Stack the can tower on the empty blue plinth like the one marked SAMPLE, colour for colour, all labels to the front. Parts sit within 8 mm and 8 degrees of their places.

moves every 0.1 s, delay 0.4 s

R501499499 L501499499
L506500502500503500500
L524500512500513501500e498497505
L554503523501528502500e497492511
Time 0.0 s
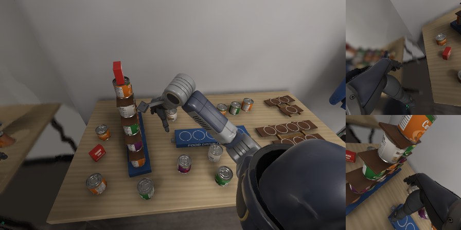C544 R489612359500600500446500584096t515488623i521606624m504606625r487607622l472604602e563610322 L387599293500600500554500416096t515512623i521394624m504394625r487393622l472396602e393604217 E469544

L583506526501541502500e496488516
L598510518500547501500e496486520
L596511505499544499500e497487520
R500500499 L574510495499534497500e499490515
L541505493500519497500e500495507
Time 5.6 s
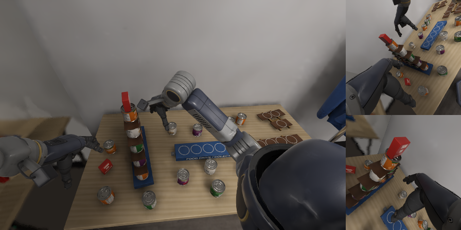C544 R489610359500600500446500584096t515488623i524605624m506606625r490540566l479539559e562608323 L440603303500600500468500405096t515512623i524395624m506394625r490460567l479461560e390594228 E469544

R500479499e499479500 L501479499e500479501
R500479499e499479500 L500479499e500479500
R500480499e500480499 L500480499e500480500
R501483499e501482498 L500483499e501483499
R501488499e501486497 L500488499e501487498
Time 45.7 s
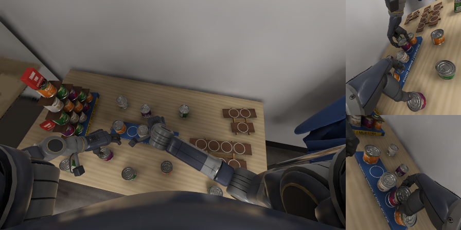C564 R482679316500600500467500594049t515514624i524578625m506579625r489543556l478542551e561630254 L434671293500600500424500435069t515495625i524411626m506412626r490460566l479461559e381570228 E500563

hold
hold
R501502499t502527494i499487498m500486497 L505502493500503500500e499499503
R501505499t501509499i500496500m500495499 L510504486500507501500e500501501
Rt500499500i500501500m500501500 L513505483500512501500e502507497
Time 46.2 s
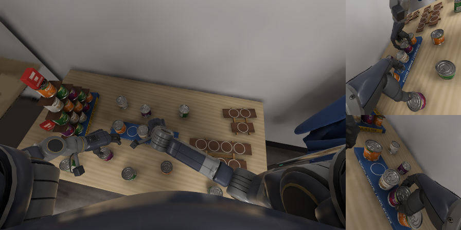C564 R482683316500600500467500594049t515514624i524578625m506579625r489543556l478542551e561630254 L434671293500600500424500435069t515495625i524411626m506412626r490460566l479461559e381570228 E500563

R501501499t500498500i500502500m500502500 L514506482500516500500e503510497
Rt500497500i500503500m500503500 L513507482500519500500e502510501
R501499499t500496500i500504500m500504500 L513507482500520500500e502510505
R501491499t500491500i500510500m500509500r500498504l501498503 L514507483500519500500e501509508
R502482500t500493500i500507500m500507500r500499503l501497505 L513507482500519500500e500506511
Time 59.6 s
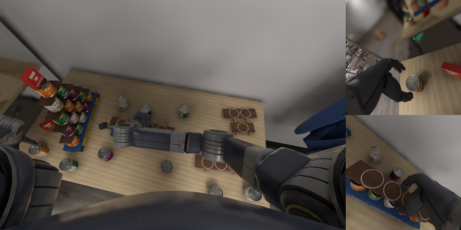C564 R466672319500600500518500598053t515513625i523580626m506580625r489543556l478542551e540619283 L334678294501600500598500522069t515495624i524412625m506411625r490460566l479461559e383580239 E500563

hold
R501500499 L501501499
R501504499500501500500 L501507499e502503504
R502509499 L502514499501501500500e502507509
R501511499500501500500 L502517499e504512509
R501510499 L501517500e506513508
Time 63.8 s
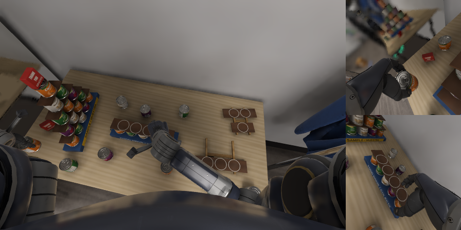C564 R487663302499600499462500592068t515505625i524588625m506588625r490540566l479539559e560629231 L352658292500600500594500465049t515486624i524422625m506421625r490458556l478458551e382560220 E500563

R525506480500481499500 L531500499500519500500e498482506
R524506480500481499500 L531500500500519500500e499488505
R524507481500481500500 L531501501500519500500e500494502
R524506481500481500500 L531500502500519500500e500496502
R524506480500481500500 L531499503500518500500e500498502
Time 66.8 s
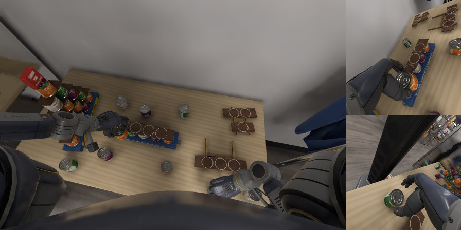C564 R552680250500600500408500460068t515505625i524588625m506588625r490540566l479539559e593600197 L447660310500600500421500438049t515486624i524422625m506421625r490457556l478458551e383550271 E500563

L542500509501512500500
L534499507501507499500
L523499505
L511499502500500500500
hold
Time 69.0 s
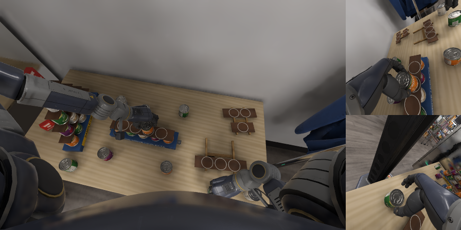C564 R552680250500600500408500460068t515505625i524588625m506588625r490540566l479539559e593600197 L473665318500600500406500467049t513486624i524422625m506421625r490457556l478458551e401554299 E500563

hold
L500502499t502482497i499510498m500509498
L500505499t500500501i500501500m500501500
L500504499t500501500i500498500m500498500
Lt500502500i500497500m500497500
R499501500 Lt500502499i500496500m500496500
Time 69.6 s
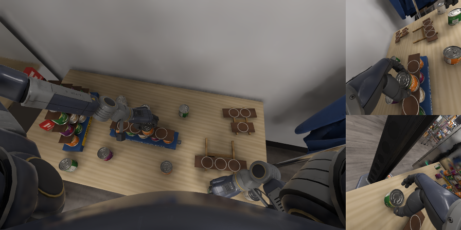C564 R552680250500600500408500460068t515505625i524588625m506588625r490540566l479539559e593600197 L473667318500600500406500467049t514486624i524422625m506421625r490457556l478458551e401556299 E500563

L500499500t500508499i500492500m500493500r500501502l500501501
R500500499 L500491499t501508500i500492500m500493500r501504504l501503503
L500483500t501505500i500495500m500496500r500501505l500501504
L499477506500503500500t501501501r500501503l500501503
L497476514500508500500r500500506l500499504
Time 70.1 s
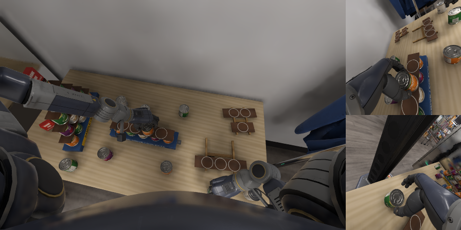C564 R552681250500600500408500460068t515505625i524588625m506588625r490540566l479539559e593600198 L473668318500600500406500467057t514490624i524418625m506417625r490457556l478458551e401557299 E500563

L493487526500512500500t500499500l501501504
L491502536500516500500r500501505l501501504
L491512537500517500500r500500502e511518511
L491517534500515500500e507530508
Re500499500 L491522534500510500500e505540504
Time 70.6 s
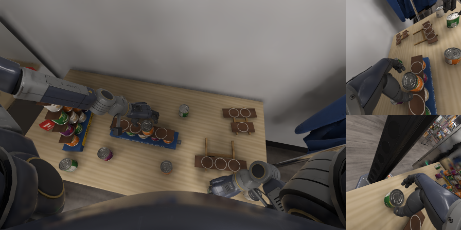C564 R552681250500600500408500460068t515505625i524588625m506588625r490540566l479539559e593600198 L472659323500600500403500474069t515496624i524412625m506412625r490459563l478460556e404546301 E500563

L491525535500505500500e505545500
L491527533e508548498
L491528528e514543500
L494525519e515533500
L497519510e511524499
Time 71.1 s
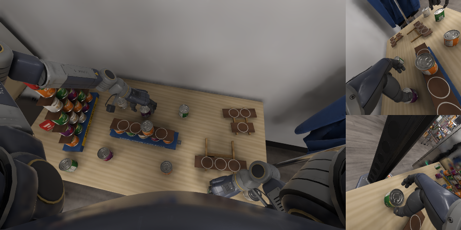C564 R552681250500600500408500460068t515505625i524588625m506588625r490540566l479539559e593600197 L467668342500600500400500499068t515495624i524412625m506412625r490460566l479461559e408564304 E500563

L499510503e505514498
hold
hold
hold
L499507500
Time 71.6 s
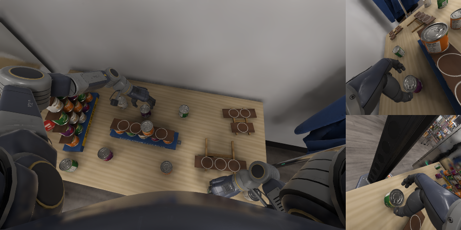C564 R552681250500600500408500460068t515505625i524588625m506588625r490540566l479539559e593600197 L463681353500600499400500500068t515495624i524412625m506412625r490460566l479461559e414580303 E500563

L499515500
L500518499500501500500
L501517499
L500514500
L500509499
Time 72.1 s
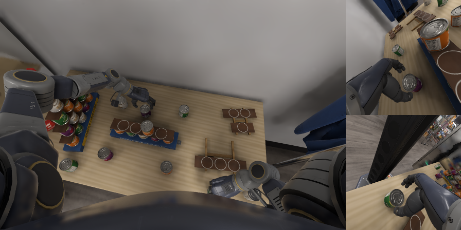C564 R552681250500600500408500460068t515505625i524588625m506588625r490540566l479539559e593600198 L463684353500600500400500500068t515495624i524412625m506412625r490460566l479461559e416583303 E500563

L500504499
hold
hold
L500500499t500494500i500504500m500504500
L500501499t500486500i500512500m500512500
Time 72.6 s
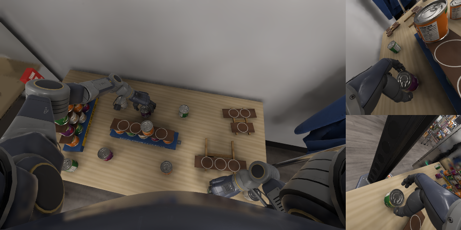C564 R552681250500600500408500460068t515505625i524588625m506588625r490540566l479539559e593600197 L463691353500600500400500501068t515495624i524412625m506412625r490460566l479461559e420589303 E500563

Li500512500m500512500
Lt500488500i500512500m500512500
Lt501495500i500502500m500502499
L499498500t502480497i499507499m500507497r500500498l500499498
L499490500t503467493i498512498m500513496r500500497l501500497
L500481499500498500500t503465491i498516497m500516496l501500497
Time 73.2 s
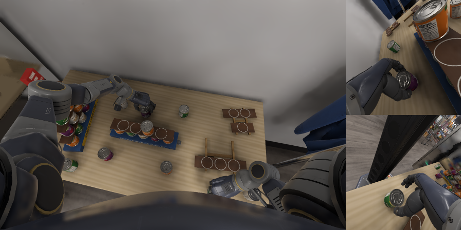C564 R552681250500600500408500460068t515505625i524588625m506588625r490540566l479539559e593600197 L463692353500600500400500501052t515487624i524420626m506420626r490460566l479461559e421589303 E500563

L499476498500493500500t502465490i498519496m500518495r500500497l501499498
L498476497500488500500m500519495r500500497l501500498
L498477496500484499500t502465491l500500498
L498480495500482499500r500500497l500500498
L497482495500481500500
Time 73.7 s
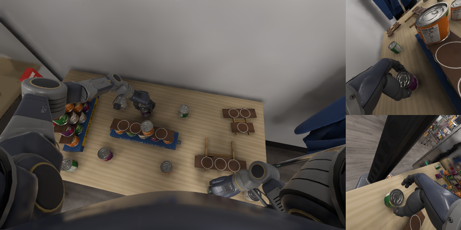C564 R552681250500600500408500460068t515505625i524588625m506588625r490540566l479539559e593600197 L463687353500600500400500498050t515485624i524421626m506420625r490460563l479461556e415584303 E500563

L496483495500481500500t503464490r500499497l500499498
L495483494500481500500
L495484492500482500500
L494485491500482500500r499499498l500499499
L493486491500481500500
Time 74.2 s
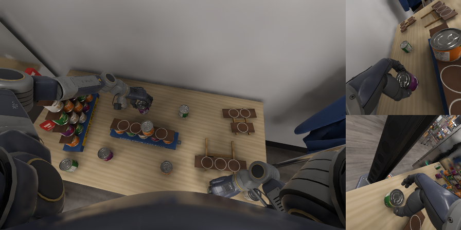C564 R552681250500600500408500460068t515505625i524588625m506588625r490540566l479539559e593600197 L462676352500600500406500466050t515486624i524421625m506421625r490460559l479460553e404571299 E500563

L493487490500481500500
L492488489500481500500
L491489488500481500500m499518495r500498499l500499499
L491491488500482500500
L491492487500482500500e498488497
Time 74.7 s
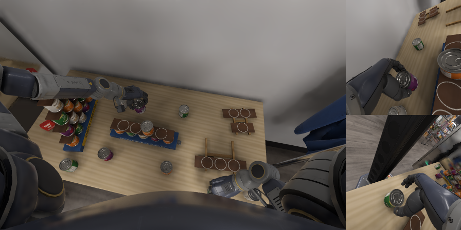C564 R552681250500600500408500460068t515505625i524588625m506588625r490540566l479539559e593600198 L459668348500600500424500435050t515486624i524421625m506421625r490458557l478459552e400557298 E500563

L490493486500481501500e497493496
L489494486500481501500e494495494
L490495486500482500500e491502491
L490496486500482500500e486509486
L490497486500481500500e483516482
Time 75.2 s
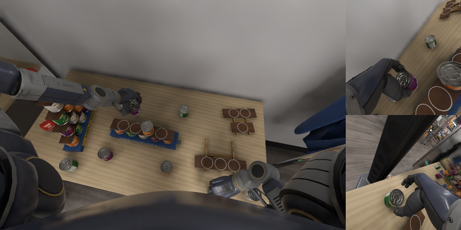C564 R552681250500600500408500460068t515505625i524588625m506588625r490540566l479539559e593600197 L454663341501600500451500413050t515486624i524421625m505421625r490457556l478458551e399549297 E500563

L489498486500481500500e481522478
L489499485500482500500e480526473
L489499484500482500500e484528473
L489499484500483500500e486527472
L488500484500487500500e488521473
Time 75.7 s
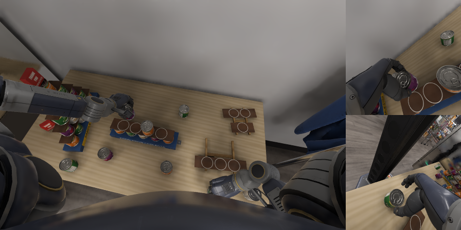C564 R552681250500600500408500460068t515505625i524588625m506588625r490540566l479539559e593600198 L448661334500600500485500401050t515486624i524421625m505421625r490457556l478458551e391555288 E500563

L489500485500492500500e491512478
L494499491e496505488
L498499497e499501496
Le500499500
hold
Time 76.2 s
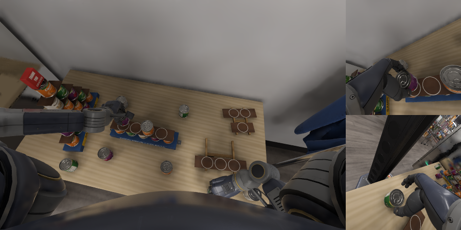C564 R552681250500600500408500460068t515505625i524588625m506588625r490540566l479539559e593600198 L442661326501600500515500401050t515486624i524421625m505421625r490457556l478458551e384567273 E500563

R500501499 L501500499
R500507499 L501504498
R500515499 L500508498500500501500e500513494
R500518499 L500510499e500517491
R500518499500501500500 L501509499e500515492
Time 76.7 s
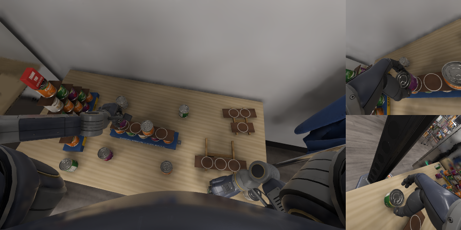C564 R552681250500600500408500460068t515505625i524588625m506588625r490540566l479539559e593600198 L441661324500600500516500401050t515486624i524421625m505421625r490457556l478458551e384567272 E500563

R501514499 L501507499
R501509500 L500505499
R500505499
R500502499
hold
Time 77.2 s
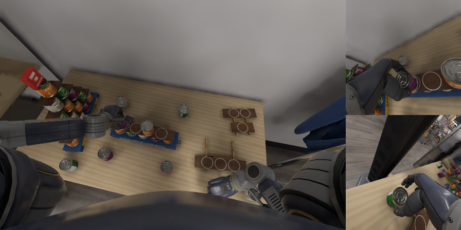C564 R552689250500600500408500461068t515505625i524588625m506588625r490540566l479539559e592603200 L441666324500600500516500401050t515486624i524421625m505421625r490457556l478458551e384574269 E500563

hold
Rt500504500i500496500m500496500 L501503499t502472494i499513498m501513497
R501501499t500512500i500488500m500488500 L501505499t500490499i500505499m500505499
Rm500488500 L501503499t500501500i500499500m500499500
Rt500511500i500488500m500488500 L500502499t500502500i500498500m499498500
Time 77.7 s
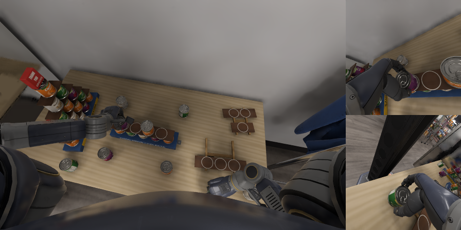C564 R552691250500600500408500461068t515505625i524588625m506588625r490540566l479539559e592604200 L441667324500600500516500401050t515486624i524421625m505421625r490457556l478458551e384575269 E500563

Rt500504499i500498499m500498499 Lt500503500i499497500m500497500
R500499500t501518498i499493499m500493498r500500498l500500498 L499499499t500504500i500496500m500496500
R500491500t502532493i498487497m499487495r500500497 L499490499t501510500i500490500m500491500r500502504l500502503
R498480502500501500500t503535492i498484497m499484495l501500497 L500480500t501507500i500493500m500494500l501503504
R494473511500505500500t503536491i498481497m499482495r500500497 L499471501500505500500t501504500i500497500m501497500r500502507l500501504e494471502
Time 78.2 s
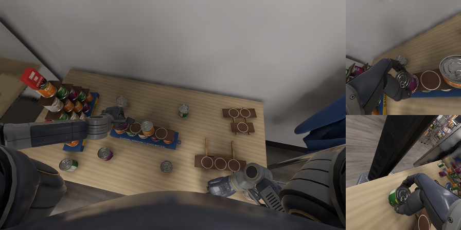C564 R552691250500600500408500461052t515511625i524578626m506578626r490540566l479539559e592604200 L441669324500600500516500401055t514488624i524419625m505418625r490457556l478458551e385576269 E500563

R489470521500510500500m500482495r500500497l501501498 L496467504500510500500r500500504l500501502e493457503
R486473526500515500500t502535491l501501498 L490475513500515500500t500499500r500500502l500500502e496454504
R486479527500518500500r500500497l500500498 L485486524500518500500r500500502e501456508
R487484526500519500500l500500498 L484495532500519500500r500500502l501500502e508463518
R487486526501520500500 L487500537500519499500e514471526
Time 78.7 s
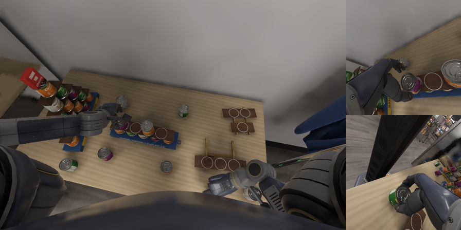C564 R549681255500600500405500468050t516514624i523578625m506578625r490540562l479540556e591603199 L440657325499600500509500400070t515496624i524411625m506411625r490459562l478460555e382564269 E500563

R487487525501520500500r500501498l500501498 L490502540500519499500r500500502l500500502
R487487524500519500500 L493502540500519500500l500500502
R487487523500519500500 L494504538501517500500
R487488523501520500500r500501499l500501499 L495507537501514500500r500501501
R485488521501520501500 L495520536500508500500l501500501e518522525
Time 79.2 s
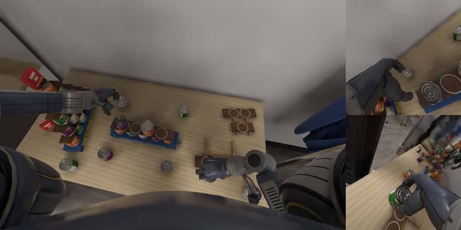C564 R542672270500600500400500504050t515513625i523578626m506578625r490540559l479540553e583608199 L432655343500600500474500403069t515495624i524412625m506411625r490459564l478460557e388546280 E500563

R485488520500519501500 L495533534500503499500e515539521
R485488519500519500500r499501499 L495543524e512548514
R484488518500520500500 L497544515e510548507
R484489517501520500500 L499536506
R484489516501519500500 L500525501
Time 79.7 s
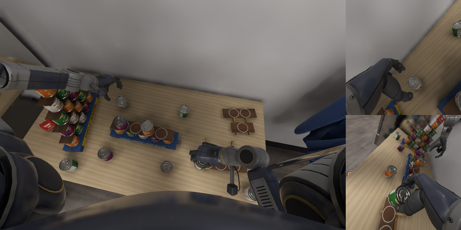C564 R533666282500600500408500539050t515513625i523578626m506578625r490541557l478542551e575612200 L428664363500600499454500411069t515495624i524412625m506411625r490460566l479460559e399552296 E500563

R484490514500519500500 L500512499
R484490514500520500500 L500503499
R484490514500520501500
R484490514500520501500
R484491513500519500500
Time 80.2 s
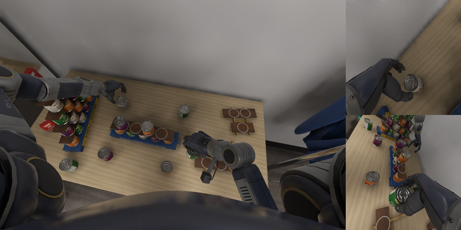C564 R524660291501600500429501570050t515513625i523578626m506578625r489542556l478542551e569615202 L427681367501600500454500411069t515495624i524412625m506411625r490460566l479460559e403570298 E500563

R483491512500519500500
R483491511500520500500
R484491511501520500500
R484491511501520500500
R483492511500520501500
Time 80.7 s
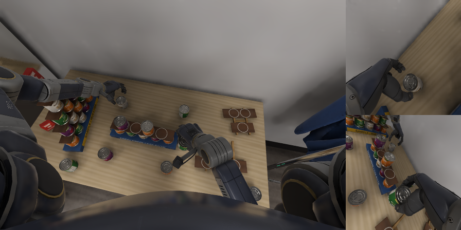C564 R515655299500600499459501591050t515513625i523578626m506578625r489542556l478542551e562620209 L427681367500600500454500411069t515495624i524412625m506411625r490460566l479460559e403570298 E500563

R483492511500519501500
R483492510500519500500
R484493510499520500500e510508590
R483494511499520500500t501535490r500501499e502498591
R478493514500518501500
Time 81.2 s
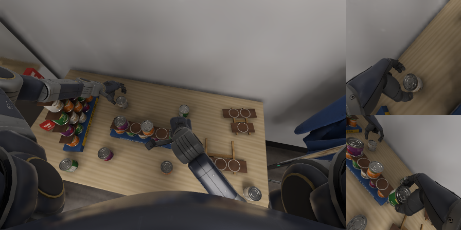C564 R505651305500600500495500600050t515513625i523578626m506578625r489542556l478542551e561629229 L427681367500600500454500411069t515495624i524412625m506411625r490460566l479460559e403570298 E500563

R475495515500517501500
R479502512500512501500
R485508507500506500500
R494507503
R500502501500500501500 L502499499500500501500
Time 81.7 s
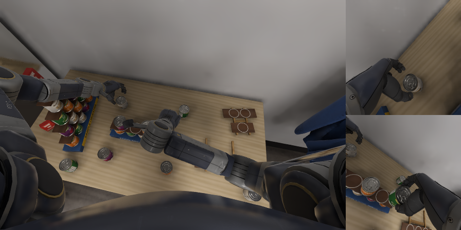C564 R494648312500600500530500595050t514514624i523578626m506578625r490543556l478542551e556627270 L427681367500600500454500411069t515495624i524412625m506411625r490460566l479460559e403570297 E500563

L502499499
R501498499
hold
hold
Rt503535491
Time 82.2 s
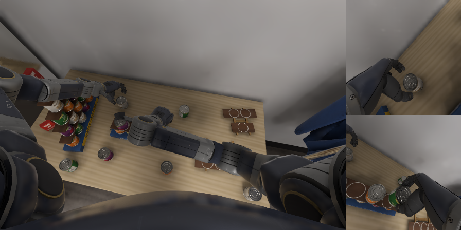C564 R490651315500600500535500594050t514514624i524578626m506578625r490543556l478542551e553625274 L427681367500600500454500411069t515495624i524412625m506411625r490460566l479460559e403569298 E500563

hold
hold
R501508498 L501504499
R501518498 L501510499
R502522499 L501514499e503519497
R502522500 L501514499500499500500
